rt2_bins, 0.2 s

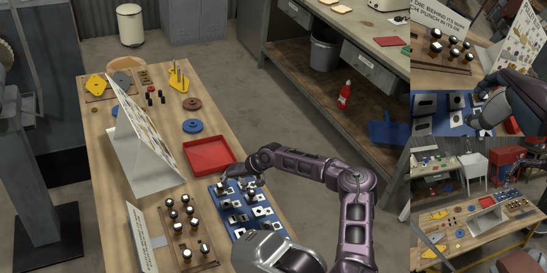R 600 -170 916, 0 1 -100, 66 75 1, 37, tips 12 14 104, 20 65 105, 5 64 106, -8 34 55, -18 33 50. Base. Camera -149 196 1843, 72 -25 -65, -33 -94 1

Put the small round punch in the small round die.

0 128 163 130 128 128 142 137 128 128 128 128 128 128 128 128 128 128 128 128 128 128 128 128 128 128
